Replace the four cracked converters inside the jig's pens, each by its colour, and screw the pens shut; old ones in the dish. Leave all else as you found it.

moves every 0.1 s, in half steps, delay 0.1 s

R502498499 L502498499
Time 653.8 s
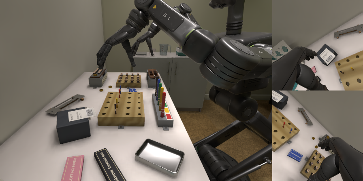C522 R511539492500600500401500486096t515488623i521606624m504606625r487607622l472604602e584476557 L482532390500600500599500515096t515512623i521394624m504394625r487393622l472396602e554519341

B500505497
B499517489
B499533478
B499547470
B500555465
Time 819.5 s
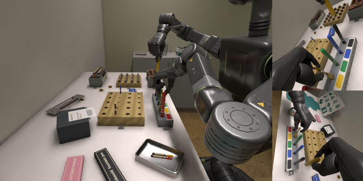C522 R529540456500600500442500419002t515535624i516558626m507545563r490543556l478542551e587509538 L529567409491599509573513433005t515468624i516438625m506457574r490459566l478461559e547548312

L502460499496500497500t500495500i500504500e488466508
L502470499498500496500t500495500
Lt500495500i501504500
Lt500495500i501504500
Lt500496500i501504500
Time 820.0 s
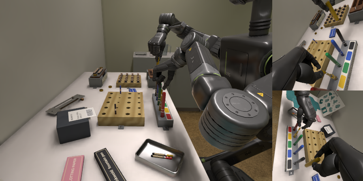C522 R529540456500600500442500419002t514535624i516558626m507545563r490543556l478542551e587509538 L529561408493600507573510433000t515462625i516443625m506457574r490459566l478461559e545541314

L502500499t500495500i500504500
L502504499i500504500
L502508499t500499499
L501510497t500494498i501505498m500500499r500500499
L501512497t500492498i501507498m500500498r500500498l501500498
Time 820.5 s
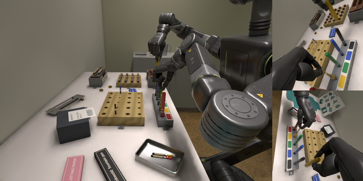C522 R529540456500600500442500419002t514535624i516558626m507545563r490543556l478542551e587509538 L528562409493600507573510433000t515458624i516446626m506457574r490459566l478461559e545542314

L502514499t500491497i501508497m500500497r500500497
L504516498t501493498m500500497r500500497l501500497
Lm500500497r500500497
Lm500500497r500500497l500499498
Rt502510497i502487496 L501514497r500499498
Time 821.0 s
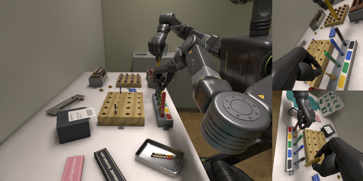C522 R529540456500600500442500419002t514535624i516558626m507545563r490543556l478542551e587509538 L529562409492599507573511433000t514455624i516445626m506457570r490459562l479461556e545543314

Lm500499498l500499499
hold
L501506497
L501494497
L502474495r499500499l500500499
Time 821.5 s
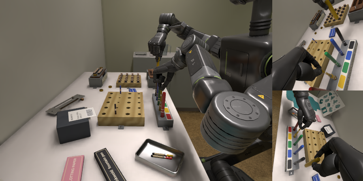C522 R529540456500600500442500419002t515534624i516558626m507545563r490543556l478542551e587509538 L528562408493599507573510433000t515456624i516445626m506456567r490459560l479460555e545543314

L503450488500502500500t501493498
R504496489 L506440466498504501500t501494498i501507498
R504498476 L508448437497508499500t501501499i501501499m500501503r500500502l500500502
R501498451 L508464413496510497500t500509500i499495500m500500505
R500500425 L508476395497510495500t500511500i499492500m500500506r501502504l501502504
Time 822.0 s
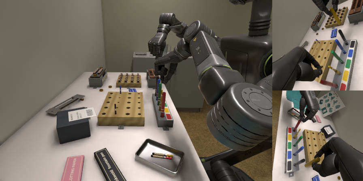C522 R529540454500600499441499419002t515534624i516558626m507545563r490543556l478542551e586508537 L529551400494600506571508430000t515458624i517446626m506456569r490459561l478460555e547537309

R499500403e438458452 L509482388497512495500i499493500m500500502r500502504l501502503
R499500394 L510484385496512497500m500500502r500501503l501501503
R499500390 L510484389496512497500
R501500389 L510484389496512495500r500499501
R501502394e439458420 L508484390496512495500
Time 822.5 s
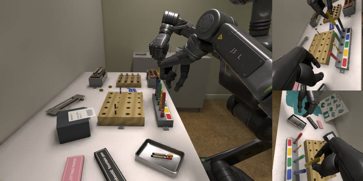C522 R528541428500600500442500419002t515534624i516558626m507545563r490543556l478542551e570499524 L532547371497600503563504423006t515468624i516438625m506456574r490460565l479461559e568536286

R500504405 L509486396495512498500
R500512425 L509488414495510498500
R501522451 L507490439496508497500
R501524478 L504494467
R500520496
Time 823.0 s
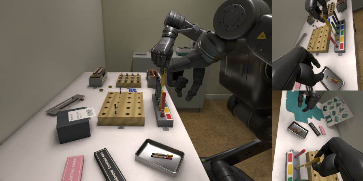C522 R528544408500600500442500419002t515534624i516558626m507545563r490543556l478542551e557492506 L533544349500600501557501418006t515468624i516438625m506456574r490460566l479461559e588532275

R501510502
hold
hold
hold
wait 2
R503498505 L501498506
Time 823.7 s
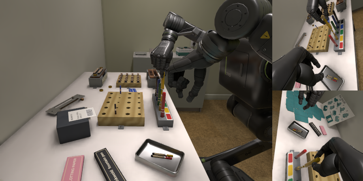C522 R528546407500600500442500419002t515534624i516558626m507545563r490543556l478542551e556493505 L533544348500600500557500418006t515468624i516438625m506456574r490460566l479461559e589532275

hold
R503500505
hold
hold
hold
R502498504498500501500
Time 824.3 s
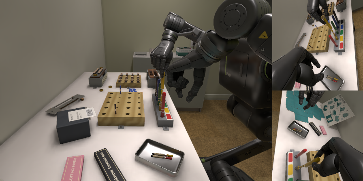C522 R528547408500600500442500419002t515534624i516558626m507545563r490543556l478542551e556493506 L533544349500600500557500418006t515468624i516438625m506456574r490460566l479461559e589532275

R503500505495500503500
R503502505495500503500
R502506504496500502500
R502508504
R503508501
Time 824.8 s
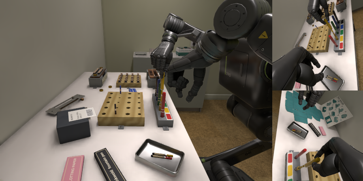C522 R528548408498600497442496419002t515534624i516558626m507545563r490543556l478542551e557494508 L533544349500600500557500418006t515468624i516438625m506456574r490460566l479461559e589532275

R503506501
Rt500509497i502487495
hold
hold
hold
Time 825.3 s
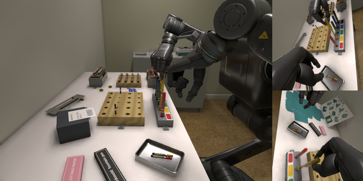C522 R528549408498600497442496419003t514533624i516557626m507545563r490543556l478542551e556495508 L533544349500600500557500418006t515468624i516438625m506456574r490460566l479461559e589532275

R501508502
R501522502t502511497i502489496
R504540503e494512501
R504548503e493512499
R503542501e491516500
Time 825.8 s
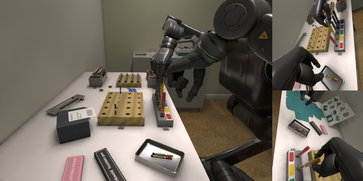C522 R528555409498600497442496419003t514533624i516557626m507545563r490543556l478542551e555497508 L533544349500600500557500418006t515468624i516438625m506456574r490460566l479461559e589532275

R503532501e492516497 Le504494498
R501516502
hold
hold
hold
hold
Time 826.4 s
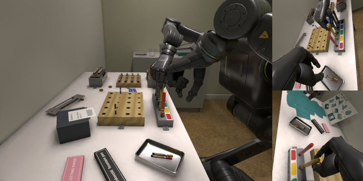C522 R528561409498600497442496419003t514533624i516557626m507545563r490543556l478542551e554500507 L533544349500600500557500418006t515468624i516438625m506456574r490460566l479461559e589531275

R503500501
hold
R504502503
hold
R503504501
R503506501
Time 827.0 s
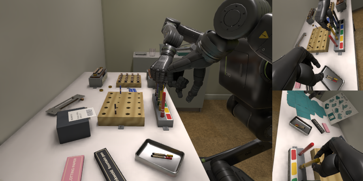C522 R528561409498600497442496419003t514533624i516557626m507545563r490543556l478542551e554500507 L533544349500600500557500418006t515468624i516438625m506456574r490460566l479461559e589531275

R503506501t503511497
R501506502
R501506502
R503506501
R503502501
